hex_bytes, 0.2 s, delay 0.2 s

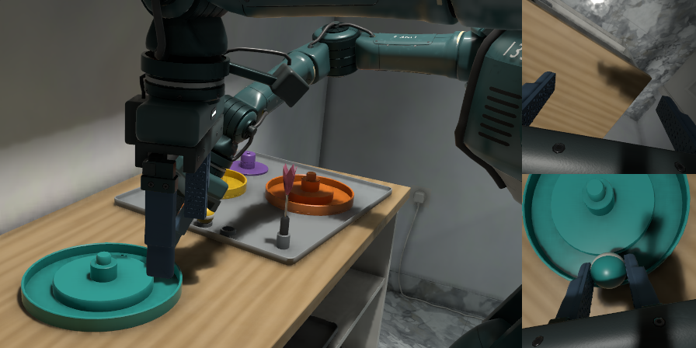R -118 435 930, -44 87 -24, -48 0 88, 34. L -53 236 515, 0 100 0, -13 0 -99, 110. Base. Camera 511, 2 33 94, 100 -7 0

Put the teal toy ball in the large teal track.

79F8068AA800800800FFF800800800800800800000800800800
